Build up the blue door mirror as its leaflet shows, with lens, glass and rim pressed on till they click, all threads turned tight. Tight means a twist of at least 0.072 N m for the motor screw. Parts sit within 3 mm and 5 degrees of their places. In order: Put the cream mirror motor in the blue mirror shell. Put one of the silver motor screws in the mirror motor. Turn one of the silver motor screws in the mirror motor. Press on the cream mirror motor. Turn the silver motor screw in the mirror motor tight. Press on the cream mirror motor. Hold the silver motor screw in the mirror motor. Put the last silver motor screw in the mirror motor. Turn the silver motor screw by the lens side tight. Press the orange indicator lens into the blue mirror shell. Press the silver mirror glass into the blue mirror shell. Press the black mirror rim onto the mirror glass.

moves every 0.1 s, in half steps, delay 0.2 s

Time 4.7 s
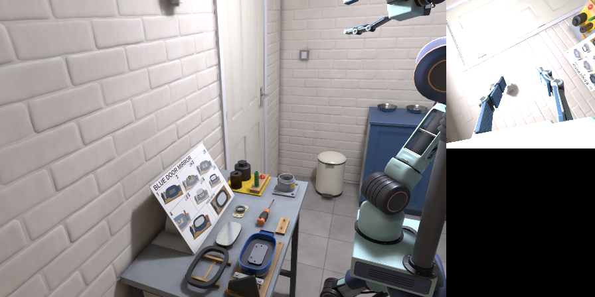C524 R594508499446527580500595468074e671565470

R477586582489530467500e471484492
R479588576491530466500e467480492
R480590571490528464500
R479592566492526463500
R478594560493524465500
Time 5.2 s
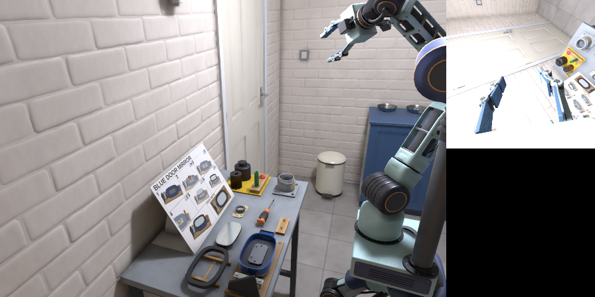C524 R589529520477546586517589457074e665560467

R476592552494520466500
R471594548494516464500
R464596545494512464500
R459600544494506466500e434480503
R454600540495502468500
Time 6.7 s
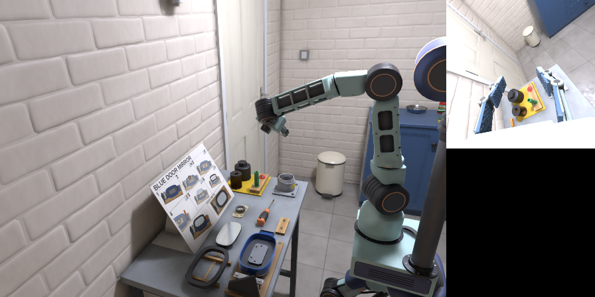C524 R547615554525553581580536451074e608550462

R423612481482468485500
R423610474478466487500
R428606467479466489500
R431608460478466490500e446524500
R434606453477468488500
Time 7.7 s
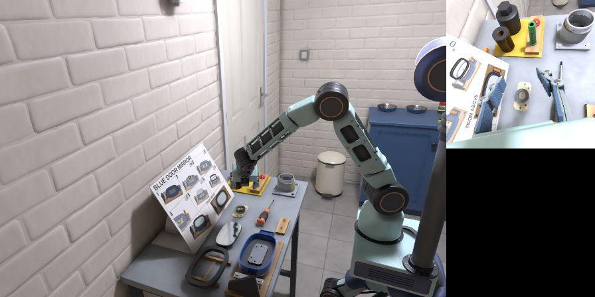C524 R512673537500577563600502497074e574562464

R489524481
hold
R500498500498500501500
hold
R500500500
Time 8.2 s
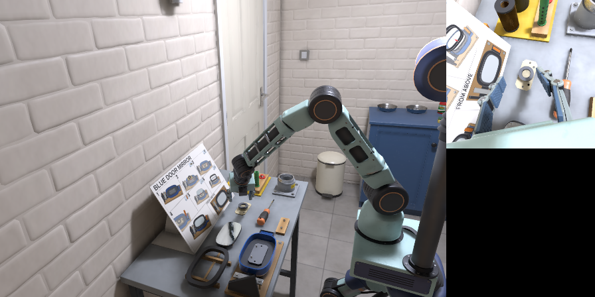C524 R508680532497582558600499506074e570565466

R502502503
R510506517
R516512530
R521522539500502500500
R522530540500504500496
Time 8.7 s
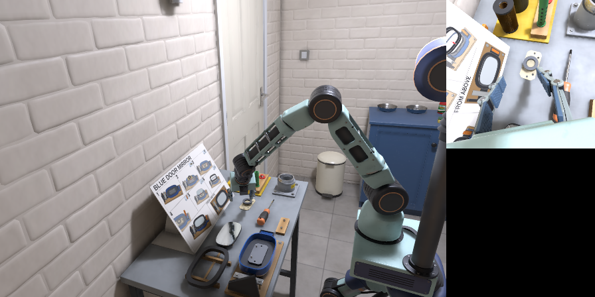C524 R509681533497582557600500506074e570565467

R515538528
R508538514501502502484
R503532505
R500522500500500500500
hold
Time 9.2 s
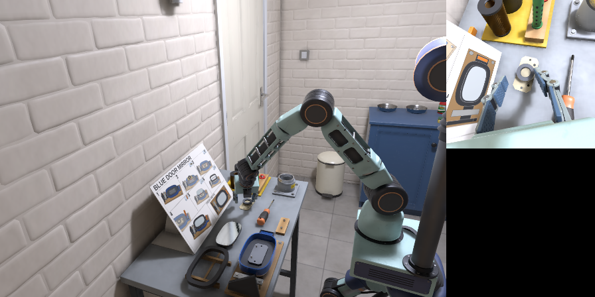C524 R513690542498582558600500503059e566568470

hold
hold
hold
R501478502498500501516
R500454504
R507440515
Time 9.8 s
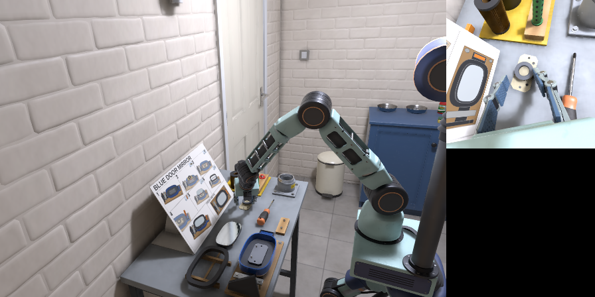C524 R513692541498582558600500503058e564570470

R512446523
R512472523
R508498514
R503508505
hold
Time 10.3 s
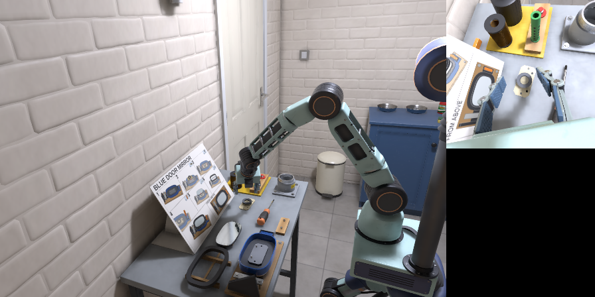C524 R515680545498582557600500503074e573564472

hold
hold
R500516500502502499497
R500532500502502499493
R498542501
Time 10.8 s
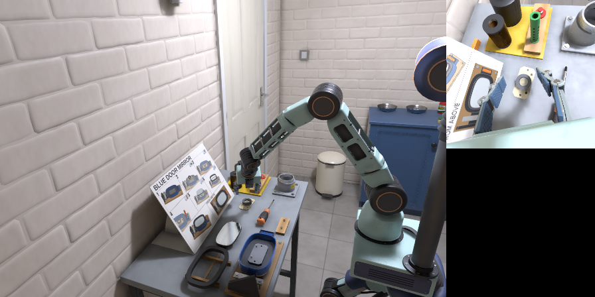C524 R516682546498582557600500503074e572564472

R501542502501500502491
R500534500
R499522498
R500510500
hold
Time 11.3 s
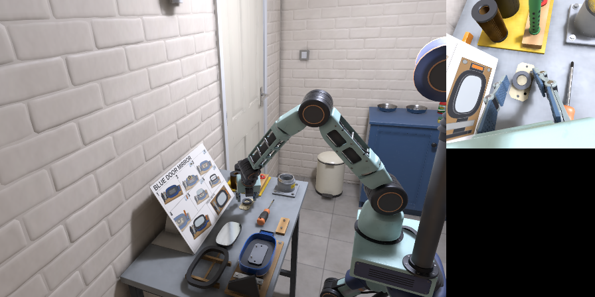C524 R516691546498582558600500502058e565569472

hold
R500500500502500499477
hold
hold
hold
hold
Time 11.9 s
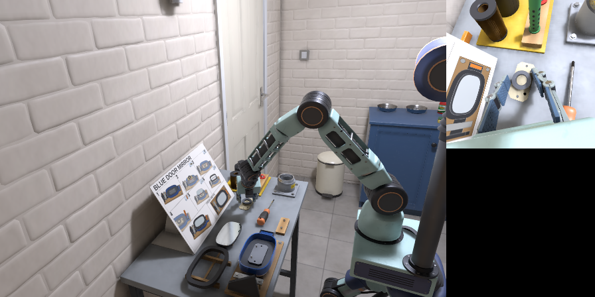C524 R516692546499581558600500502053e564570471

hold
hold
R500502500500500500490
R500488500
R500462500
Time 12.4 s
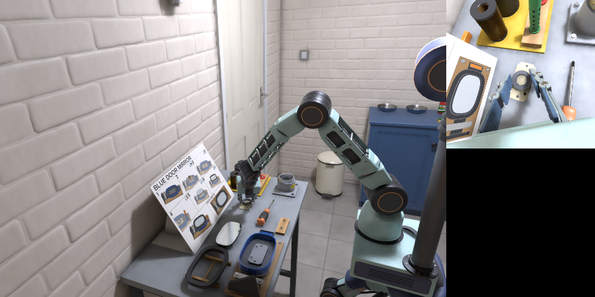C524 R516692546499581559600500502043e564570471

R500434493498488501500
R501412478498470501500
R499416463500456500500
R496442447499446498500
R488476442496442498500
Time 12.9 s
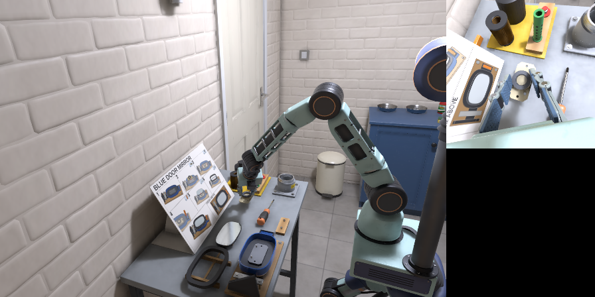C524 R515680544492581557599501513043e576562471

R483494445495440499500
R479504450495442499500
R476508454496444498500
R471512457498446497500
R471512459498448497500
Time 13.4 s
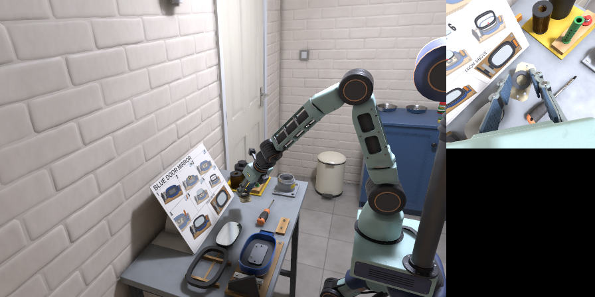C524 R512672529465583543578500563043e594554470

R472512458501448497500
R477510458503448498500
R479508454506448499500e522510559
R484504451508446498500e530514568
R490500450507444496500e537518576
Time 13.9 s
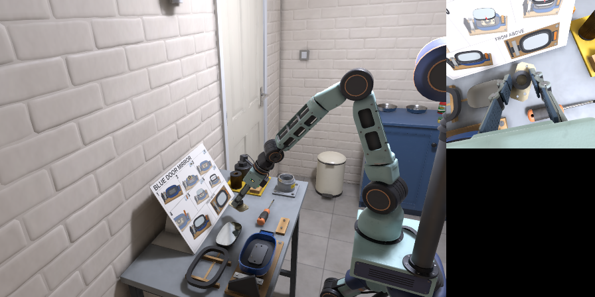C524 R505675518452585522538498592043e598554481

R497494448507444496500e542526580
R503492444505440497500e547536593
R510490443502436496500e550550605
R517488443500432496500
R522486440497428495500
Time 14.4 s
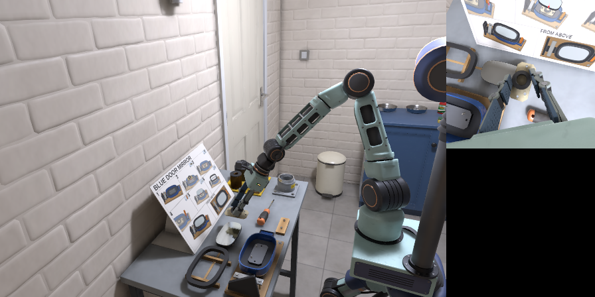C524 R503675503449586501486490598043e608560501

R526486439493426497500
R530488437491424496500e505606597
R532492434488424496500e480602578
R532496429485420495500e456598562
R530500426486422497500e434588542
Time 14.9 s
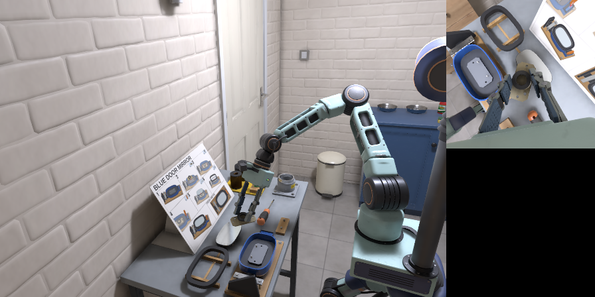C524 R509671488462587468427493568043e617583530

R526504419489426497500
R520508418492436498500
R512514420495452499500
R507518435497470499500
R504522460497486499500
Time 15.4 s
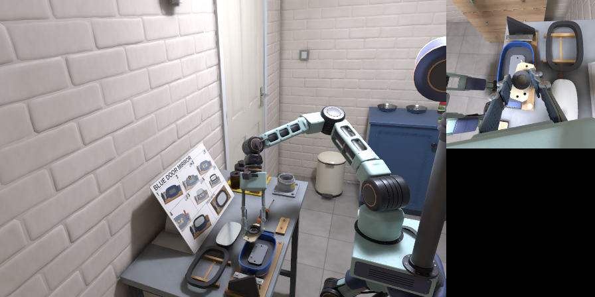C524 R517671467497583444400500505043e599604540

R503516482498494501500
R501508495
hold
hold
hold
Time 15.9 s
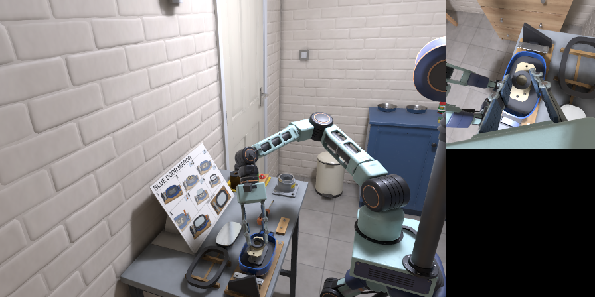C524 R518675457506582443401500490043e590608539

R500500500
R502506499
R502510499501500497500
R503510501
R501510502
R503512501
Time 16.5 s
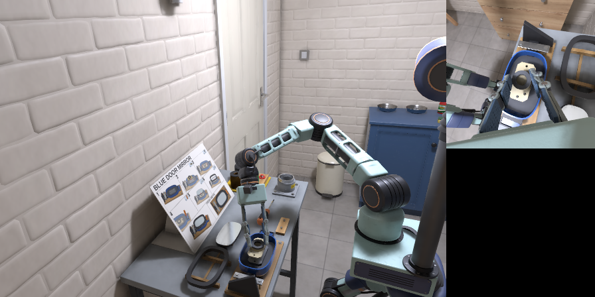C524 R518676457506582443401501490043e590609539

R500512500
R500510500
R500510500
R500510500
R500510500
